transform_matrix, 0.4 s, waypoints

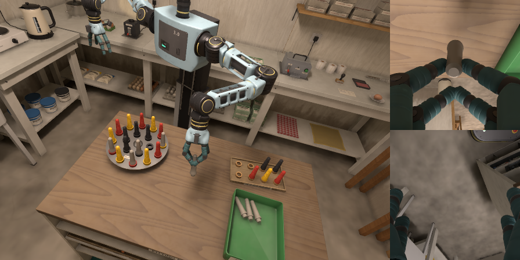R 310 -358 268, 0 0 -100, 0 100 0, 112, tips 19 -66 131, 19 66 131, -19 66 131, -19 -66 131. L 475 488 199, 29 25 -92, -50 86 7, 10, tips 19 12 130, 19 -14 130, -19 -5 128, -19 5 128. Base. Camera 892 738 829, -60 -39 -70, -64 76 13
right matrix: -1.000 0.000 -0.002 0.310 0.000 1.000 0.002 -0.358 0.002 0.002 -1.000 0.268; gripper: 0.112; thumb: 0.019 -0.066 0.131; index: 0.019 0.066 0.131; middle: -0.019 0.066 0.131; ring: -0.019 -0.066 0.131
left matrix: -0.814 -0.501 0.292 0.475 -0.442 0.862 0.248 0.488 -0.376 0.073 -0.924 0.199; gripper: 0.010; thumb: 0.019 0.012 0.130; index: 0.019 -0.014 0.130; middle: -0.019 -0.005 0.128; ring: -0.019 0.005 0.128
base: 0.000 0.000 0.000

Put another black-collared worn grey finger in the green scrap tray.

right matrix: -1.000 0.000 -0.001 0.310 0.000 1.000 0.002 -0.358 0.001 0.002 -1.000 0.268
left matrix: -0.522 -0.756 0.395 0.466 -0.578 0.654 0.488 0.647 -0.628 0.027 -0.778 0.162; gripper: 0.000; thumb: 0.019 -0.015 0.113; index: 0.019 0.026 0.100; middle: -0.019 0.030 0.099; ring: -0.019 -0.030 0.099
